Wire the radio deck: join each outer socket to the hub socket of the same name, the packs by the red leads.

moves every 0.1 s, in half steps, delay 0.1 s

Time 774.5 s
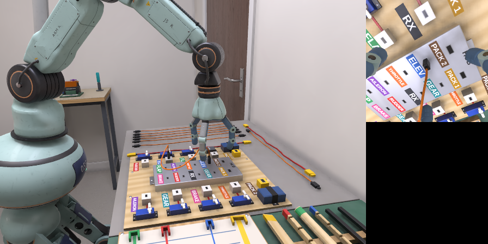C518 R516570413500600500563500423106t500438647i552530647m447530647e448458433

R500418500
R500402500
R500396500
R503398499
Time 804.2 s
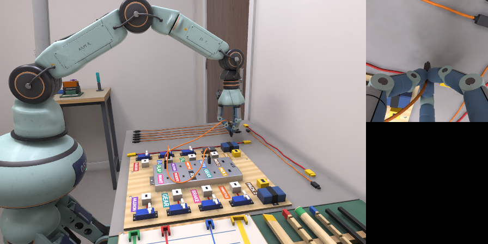C518 R542576468502600492600497491001t500492645i508504645m492505647e463478459

R485440483502502501500
R470422467502506501500
R458422453502508501500
R448434442504510501500
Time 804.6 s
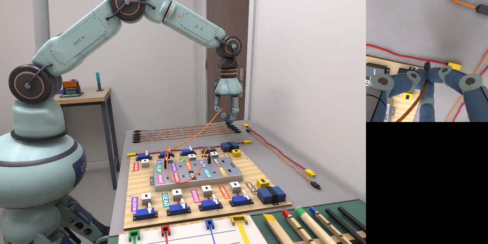C518 R538563463502600493599498488001t500492645i508504645m492505647e459470456

R439452432504510501500
R431474425504512501500
R428492421504514501500
R430508422504512501500
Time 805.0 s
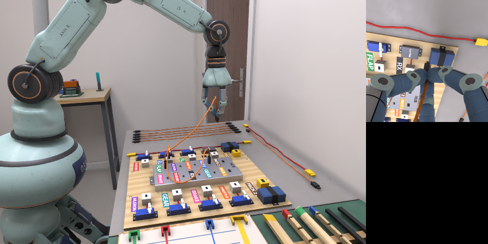C518 R524555448501600497598498480001t500492645i508504645m492505647e447456449

R431522425504512501500
R437542432504512501500
R444560441501510503500
R463564459501506503500
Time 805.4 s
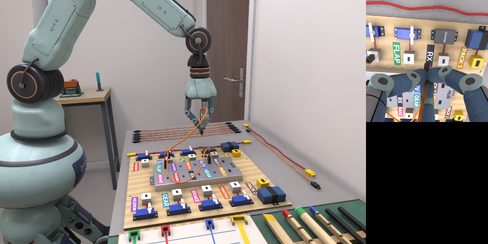C518 R510562432501600500596499471001t500492645i508504645m492505647e439450442

R477558476
R489534489500502500500
hold
R500500500
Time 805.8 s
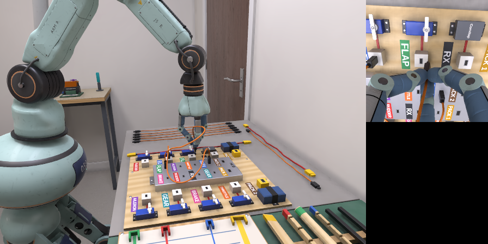C518 R506572427500600500595500469001t500492645i508504645m492505647e442452439

hold
hold
hold
R500498500500516500500
R501498498500532500500
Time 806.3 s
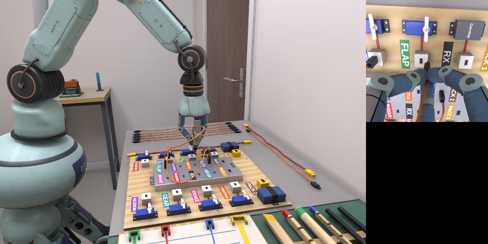C518 R506572427500600500595500469001t500492645i508504645m492505647e442452439

R501498498500534500500
R501498498500530500500
R501498498500518500500
hold
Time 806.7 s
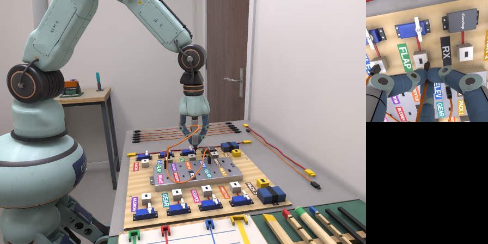C518 R506571427500600500585500448001t500492645i508504645m492505647e442452439

hold
R486506503500500500500
R475512503
R482510501
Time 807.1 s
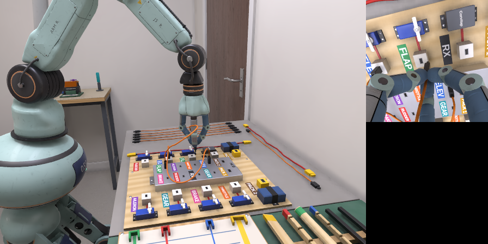C518 R505572427500600500584500445001t500492645i508504645m492505647e441451439

R494508498
R500508496
R500508496
R500508496
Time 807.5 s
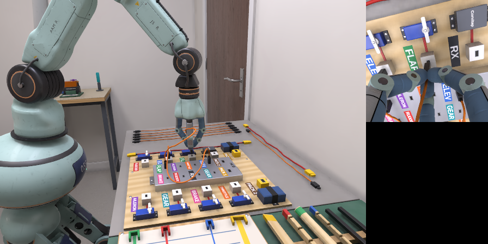C518 R502574427500600500584500445001t500492645i508504645m492505647e441451439

R499506497
R499504497
Rt500499503i497500502
Rt500499505i493498501m502498499
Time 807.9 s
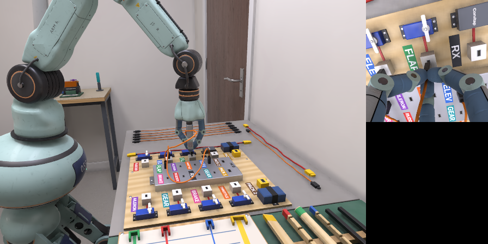C518 R502575426500600500584500445001t500492645i508504645m492505647e442452438

R500502500t500501504i490497499
Rt500499503i490499499m501499499
hold
Rt500498499i491499496
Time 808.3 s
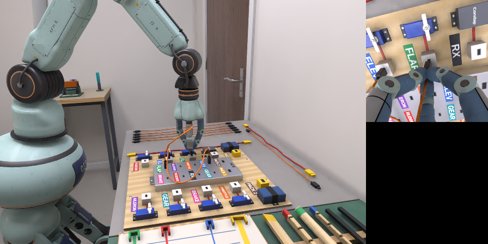C518 R502574426500600500584500445000t500493649i507504648m492505647e442451438

hold
hold
Rt500503496i502503498m501500500
Rt500504494i505506499
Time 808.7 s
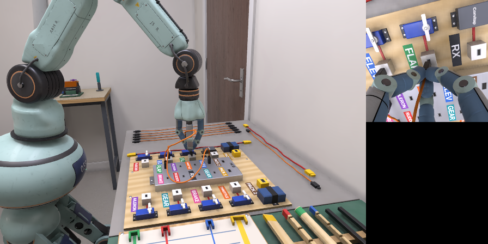C518 R502574426500600500584500445001t500490648i506502648m492504647e442452438

Rt500506493i506508499
Rt500507495i504506500
Rt500504500i501502501
Rt500500503i497497501m501498500
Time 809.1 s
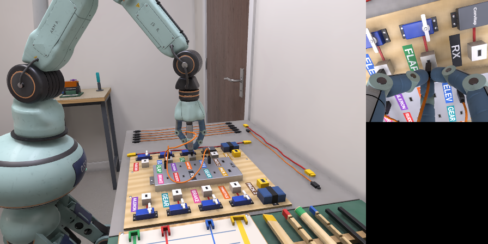C518 R502575426500600500584500445003t500494643i511509646m493505647e442452438

Rt500498503i496495500m501497499
Rm502495498
Rt500497502i494492498
Rt500496503i492490497m503495497
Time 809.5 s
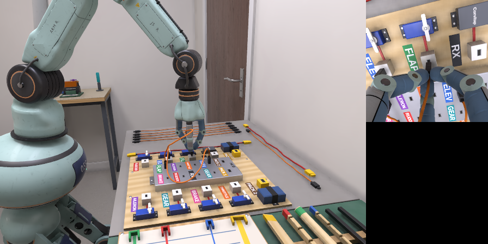C518 R502575426500600500584500445002t500494645i510507647m492504647e442452438

Rt500495504i491489497m503497498
Ri489489494m502500499
Ri488491493m501502500
hold
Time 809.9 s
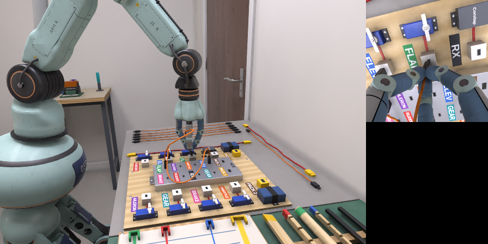C518 R502574426500600500584500445002t500489649i508501648m493502646e442452438

hold
R502504505500492500500
R503504508500484500500
R503506508500486500500
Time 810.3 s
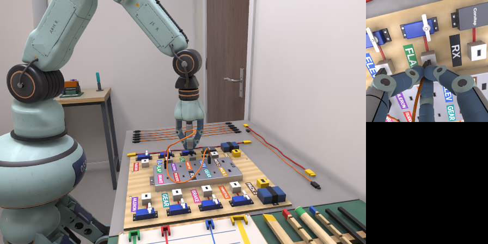C518 R502574427500600500585500447002t500488649i507500648m493503646e442452439

R501506507500488500500t500507495i500508498
R500506504500476500500t500510492i504514499
R499508502500466500500t500511490i503516499
R500506500500492500500t500510491i503513499
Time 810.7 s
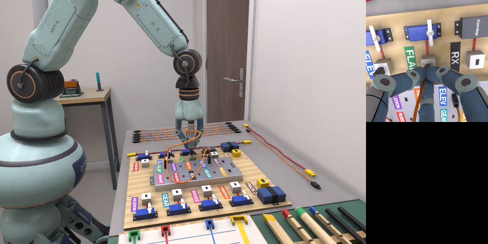C518 R502575428500600500591500459001t500492646i508505646m493505646e442452439

R500506500500526500500t500503499i499499500m500497501
R501506498500542500500t500498503i498491500m499495501
R501506498500540500500t500491509i497489501
R501508498500512500500t500490509i496487500m501496499
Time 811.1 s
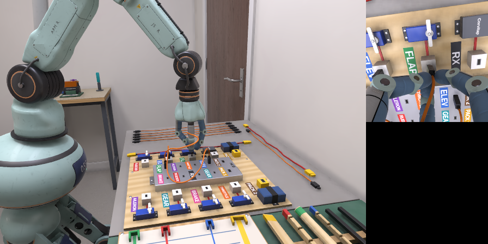C518 R503575428500600500587500450002t500497642i510513647m492504647e442452439

R500514500500482500500t500488508i495483498m501500499
R500520500500478500500t500487507i494480496m502501499
R500516500500486500500t500496501i492482493
R498512499t500509495i491489492m500502500
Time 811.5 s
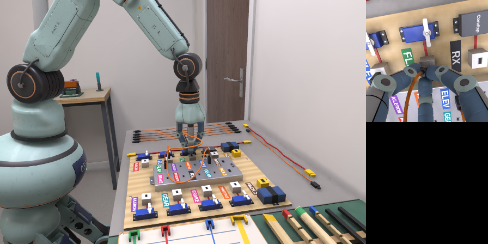C518 R503577427500600500587500451007t500481653i509500648m493502647e443453439

R497510501
R497506501499498502500t500520490i498515499
R498498499t500524487i498519499
R498488499t500528483i498519498
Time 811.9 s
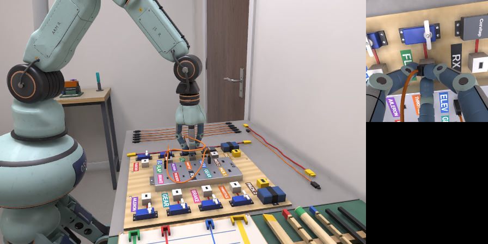C518 R503578428500600500589500454006t500483650i509500647m493504647e444453439

R500478500t500525481i495510496m501499499
R499474502t500515489i494494497m502497498
R500474500t500504498i494485497
R500478500
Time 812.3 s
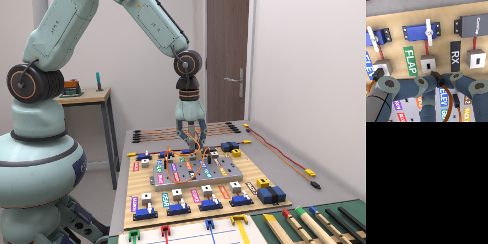C518 R503574428500600500589500454013t500506637i508523646m489508648e442452439

R500482500t500473515m504498499
R502490501t500465515m504500499
Rt500461513
R500500500t500483504
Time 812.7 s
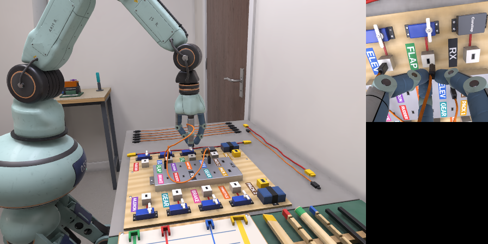C518 R503570428500600500589500454008t500486649i506510646m491504647e440450439

Rt500511497
Rt500522494
Rt500520494
Rt500511496
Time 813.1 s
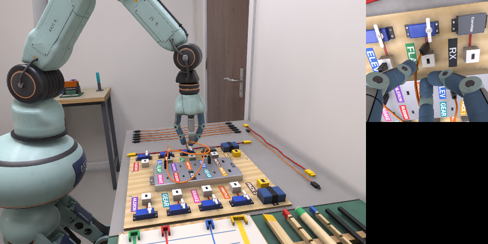C518 R503570428500600500589500454009t500481651i504507644m491504647e440450439

hold
hold
hold
hold
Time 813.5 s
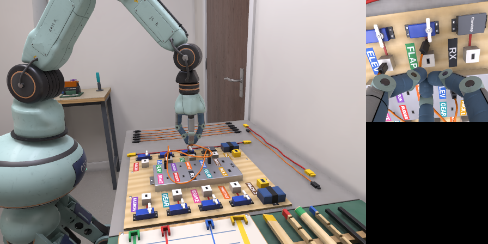C518 R503570428500600500589500454002t500491647i504507644m491504647e440450439

hold
hold
hold
hold
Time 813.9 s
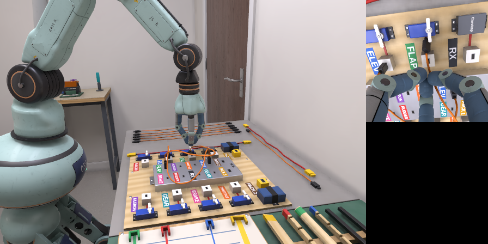C518 R503570428500600500589500454002t500491647i504507644m491504647e440450439

hold
hold
hold
hold
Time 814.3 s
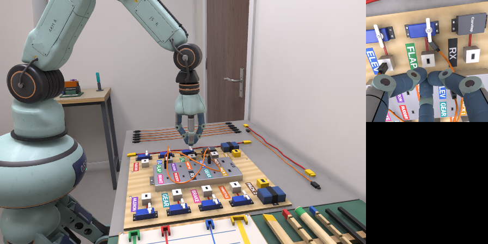C518 R503570428500600500589500454002t500491647i504507644m491504647e440450439

hold
hold
hold
Rt500495499i507500502m495504499
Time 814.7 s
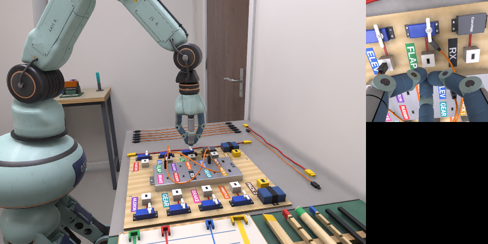C518 R503570428500600500589500454002t500491647i504507644m491504647e440450439

Rt500487498i509501502
Rt500486499i508501502
Rt500482500
Rt500487501
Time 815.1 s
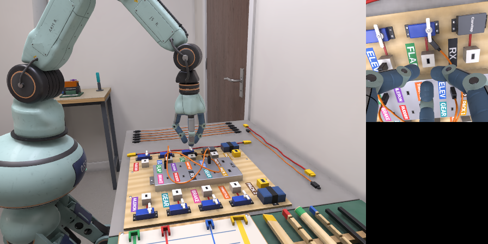C518 R503570428500600500589500454017t500479646i512508646m487507646e440450439

hold
hold
hold
hold
R509502499500522500500
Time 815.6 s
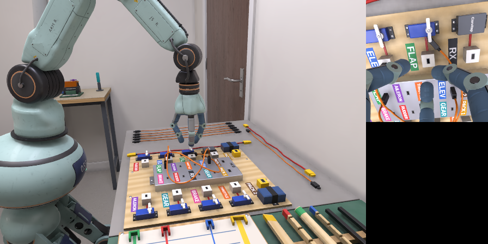C518 R503570428500600500589500454026t500468647i513508646m486508646e440450439

R520504499500546500500
R527506498500562500500
R529508497500570500500
R531506497501572498500
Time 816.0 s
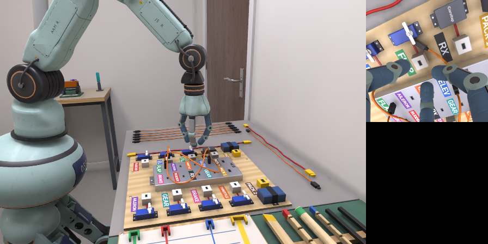C518 R507571427500600500567500426026t500468647i513508646m486508646e442452439

R530508499501570498500
R522520498500554500500
R513532499500534500500
R507522499501516498500
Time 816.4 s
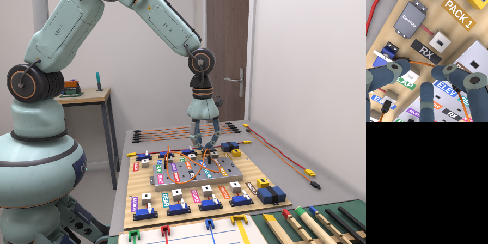C518 R512575427499600500528500404026t500468647i513508646m486508646e447456438

hold
R500500500500500500500
hold
R500500500
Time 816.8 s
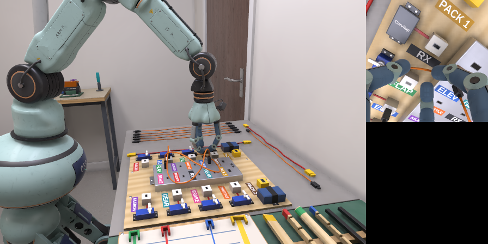C518 R513577427500600500524500403026t500468647i513508646m486508646e449458438

R500502500
R500512500
R500524500
R500528500
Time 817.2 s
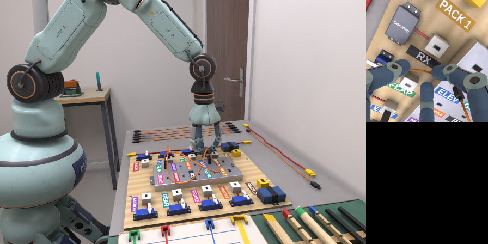C518 R513578427500600500524500403026t500468647i513508646m486508646e449458438

R500526500
R500516500
hold
hold
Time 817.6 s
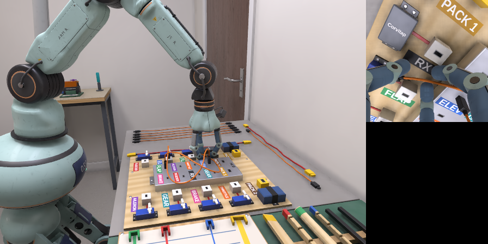C518 R513583427500600500524500403026t500468647i513508646m486508646e452461438

hold
Ri494496500m507496500
hold
hold
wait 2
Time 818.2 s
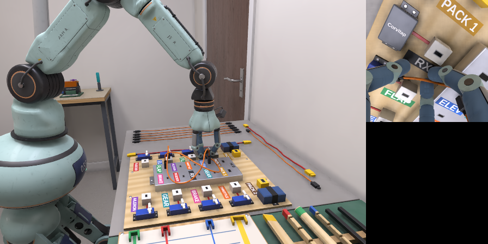C518 R513583427500600500524500403018t500468647i508505647m492504647e452461438

Rm501500500
hold
hold
hold
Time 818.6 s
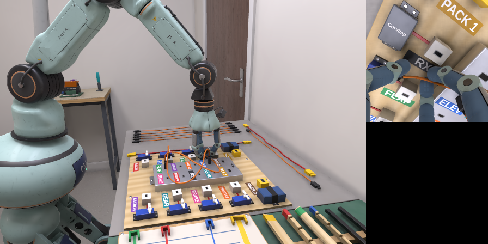C518 R513583427500600500524500403017t500468646i508504647m492504647e452461438

hold
R501492498
R503484497502498501500
R507480492506492502500
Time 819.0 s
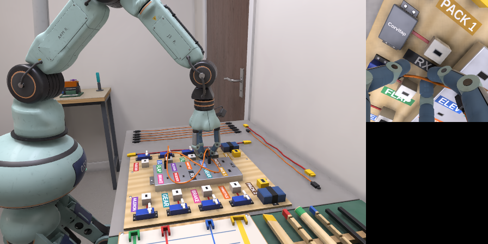C518 R513582427500600500524501403017t500468646i508504647m492504647e451461438

R509480489509488504500
R509476489517486507500
R507472492522486509500
R506468496528484511500
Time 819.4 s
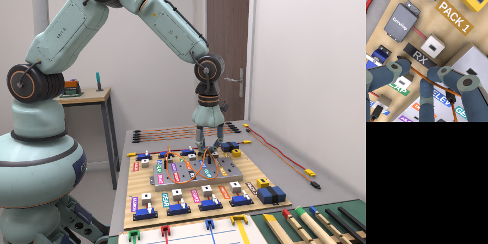C518 R515577425495599510533511406017t500468646i508504647m492504647e451461435

R503468497530484512500
R503470499530484512500
R502474501527486509500
R500484500516492504500
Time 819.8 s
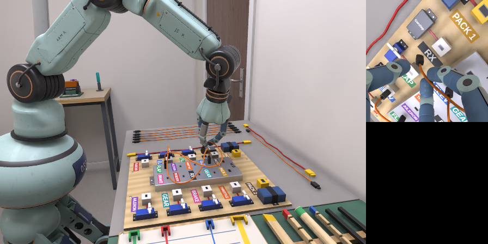C518 R515570425485594529542533415017t500468646i508504647m492504647e454465429

hold
R500500500502500501500
hold
hold
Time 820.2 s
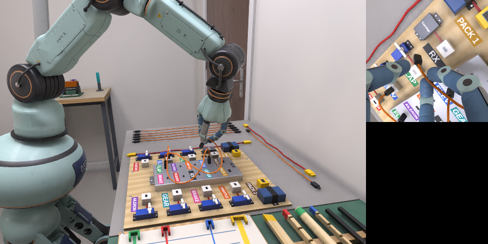C518 R515568425483593534543538418017t500468646i508504647m492504647e455467427

hold
hold
hold
R498502499
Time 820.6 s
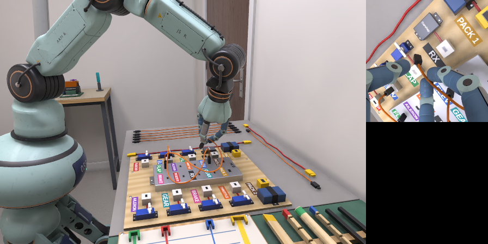C518 R515568425483593534543538418017t500468646i508504647m492504647e455467427

hold
hold
hold
hold
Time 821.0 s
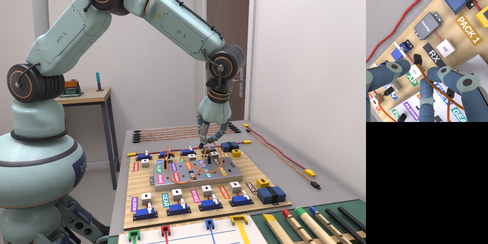C518 R515568425483593534543538418017t500468646i508504647m492504647e455467427

hold
Rt500517501
hold
Rt500516500
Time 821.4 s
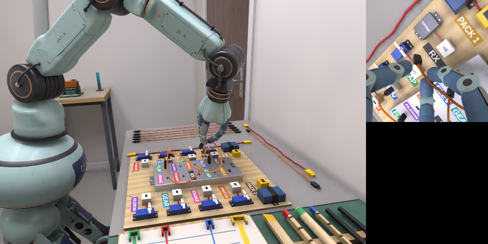C518 R515568425483593534543538418012t500476648i508504647m492504647e455467427

hold
hold
hold
hold
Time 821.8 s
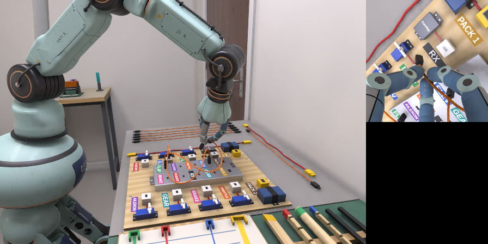C518 R515568425483593534543538418005t500486647i508504647m492504647e455467427

hold
hold
R496498505487500495500
R494498510475500488500
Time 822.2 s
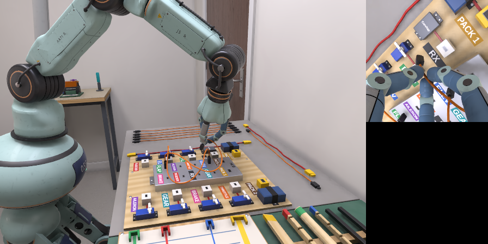C518 R515569425483593533543537418005t500487647i508504647m492504647e455467427

R491496516468498483500
R490496513466500482500
R491498511467500485500
R494498510473500487500
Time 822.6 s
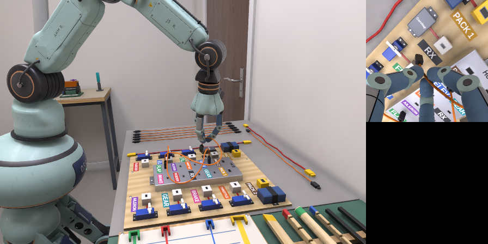C518 R513568427495599510546511412005t500487647i508504647m492504647e448458435

R497498507484500491500
hold
hold
hold
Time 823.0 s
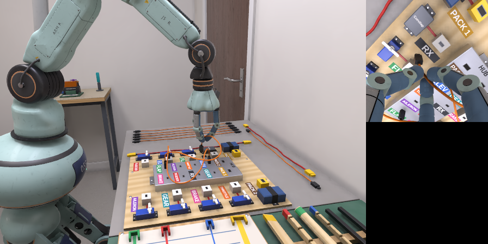C518 R513568428500600500546500411005t500486647i508504647m492504647e444454439

hold
hold
hold
R500516500
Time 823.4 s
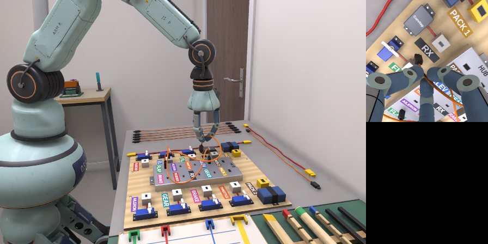C518 R513568428500600500546500411005t500486647i508504647m492504647e444454439

R500528500
R499526504
R495518507
R494514509
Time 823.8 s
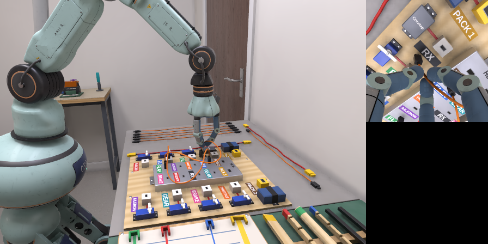C518 R513573429500600500546500411005t500487647i508504647m492504647e446456439

R494512509
R495514507
R497516507
R498518506
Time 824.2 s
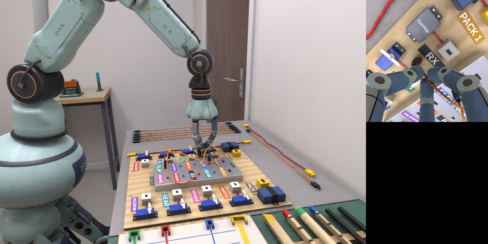C518 R512575430500600500546500411005t500487647i508505647m492505647e447456440

R498518506
R499514504
hold
hold
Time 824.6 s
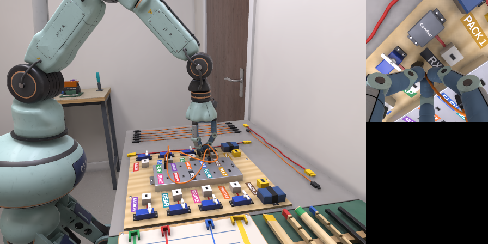C518 R511577431500600500546500411004t500488646i508505647m492504647e448457440

R499496497491500496500
R500488496482500491500
R500490496477500488500
R502492494475500488500
